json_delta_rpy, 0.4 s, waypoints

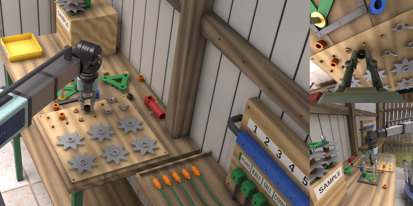R 483 -552 11, 0 0 -100, -37 -93 0, 21. Base. Camera -866 -1 1184, 67 -41 -62, -46 -88 10

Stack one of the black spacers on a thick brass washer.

{"arm": {"position": {"x": 32.4, "y": 16.0, "z": 73.2}, "rotation": {"roll": 0.0, "pitch": 0.0, "yaw": -9.9}, "grip": 0.09}, "base": {"forward": -0.3, "left": 0.0, "turn_left": 0.0}}
